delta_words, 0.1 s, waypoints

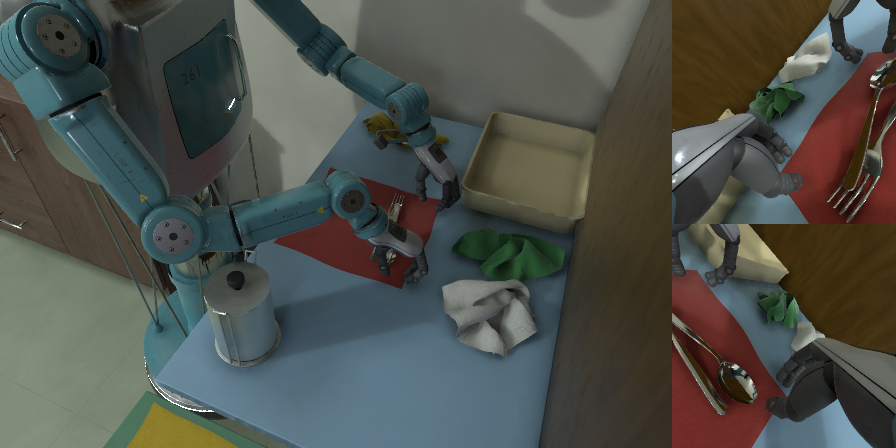R 117 760 651, -2 100 1, 99 3 -16, 27, tips 15 26 125, 21 68 125, 4 68 126. L 211 760 856, -2 100 1, -77 -3 64, 27, tips 15 -26 125, 21 -68 125, 4 -68 125. Base. Camera 1582, 0 70 72, 100 0 0

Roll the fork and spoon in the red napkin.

R right 1 down 4 away 1 close 1t500500499i500500500m500500500 L down 4 tipaway 0 open 1t500500500i500500500m500499500 B500500500
